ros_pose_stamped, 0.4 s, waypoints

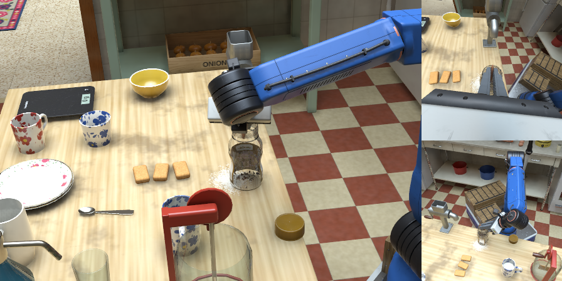R 516 -452 168, -62 -41 -67, -54 84 -1, 8. Camera 1529 319 946, -64 -55 -54, -63 78 -5
pose: {position: {x: 0.5162, y: -0.4522, z: 0.1682}, orientation: {x: 0.258, y: -0.875, z: 0.119, w: 0.391}}
gripper: {position: 0.0080}

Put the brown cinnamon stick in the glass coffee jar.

pose: {position: {x: 0.5161, y: -0.4512, z: 0.1647}, orientation: {x: 0.258, y: -0.876, z: 0.119, w: 0.390}}
gripper: {position: 0.0230}
